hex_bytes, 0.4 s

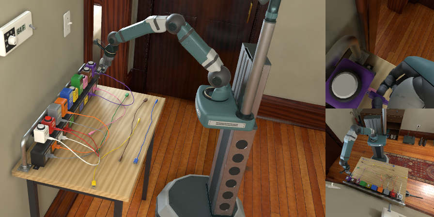R -239 1087 1926, -41 76 -51, 17 61 78, 0, tips 18 35 106, 19 55 108, 7 45 63. Base. Camera 1216, 6 55 83, 99 -11 0

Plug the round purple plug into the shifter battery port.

87D7F58227FE8147F7FFF80682D7D980D7DA7DA800800800800800800
